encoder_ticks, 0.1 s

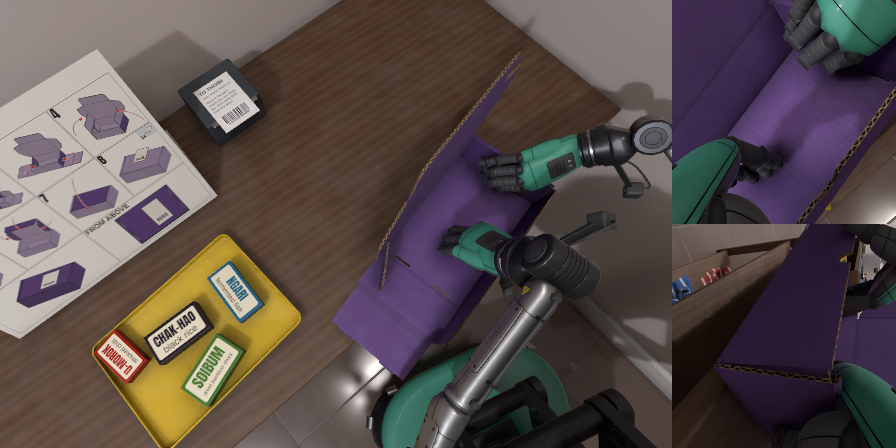R joints 32 38 -33 87 85 -53 -114, 563 -146 787, 67 18 -72, -30 95 -3, 5, tips 14 51 123, 20 69 125, 4 72 124, -13 72 121, -27 89 109. L joints 35 11 -53 105 11 -102 63, 414 -18 795, -27 -4 -96, -95 -14 28, 96, tips 15 13 123, 21 -105 124, 4 -105 125, -13 -107 122, -28 -104 102. Torso joints 247. Base. Camera 381 244 1449, 29 -9 -95, -40 -92 -3
2408,2482,1674,3038,3016,1444,754,5,14,51,123,20,69,125,4,72,124,-13,72,121,-27,89,109,2447,2177,1443,3237,2178,887,2763,96,15,13,123,21,-105,124,4,-105,125,-13,-107,122,-28,-104,102,247,0,0,2048

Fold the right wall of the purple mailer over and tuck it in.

2403,2467,1675,3004,3029,1451,705,0,19,74,110,20,58,122,4,69,124,-12,69,121,-28,90,109,2460,2187,1425,3218,2195,909,2779,96,15,12,123,21,-106,124,4,-106,125,-13,-107,122,-28,-105,102,247,0,0,2048
